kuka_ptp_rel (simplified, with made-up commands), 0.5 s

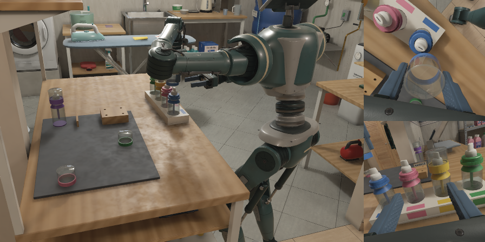R joints 48 32 -80 111 -11 -10 -115, 422 104 125, 39 92 -8, 92 -39 -1, 70. L joints 99 74 -82 127 -78 102 -34, 338 297 211, 1 1 -100, -100 -2 -1, 53. Torso joints 417. Base. Camera -602 1170 639, 64 -63 -44, -69 -72 3

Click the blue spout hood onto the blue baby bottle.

R: PTP_REL {A1 0.15, A2 0.02, A3 -0.06, A4 0.07, A5 0.08, A6 -0.08, A7 0.05}
L: PTP_REL {A1 0.69, A2 -4.36, A3 -2.82, A4 -1.42, A5 -1.00, A6 -2.18, A7 2.59}
L: GRIP(44.9)
